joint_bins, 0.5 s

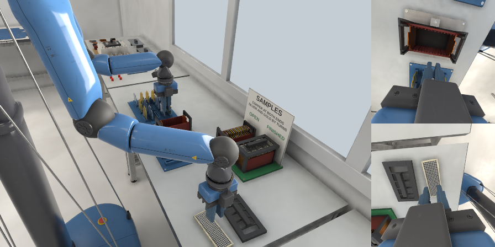R joints 36 6 82 0 -88 47, 396 -447 881, 0 0 -100, -99 -12 0, 20. L joints -15 6 88 0 -95 -75, 463 115 918, 0 0 -100, -100 -1 0, 9. Torso joints 845. Base. Camera 122 -825 1478, 36 76 -54, 91 -41 2

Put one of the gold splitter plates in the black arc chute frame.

128 128 128 128 128 128 55 176 152 94 128 138 80 26 128 128 128 128
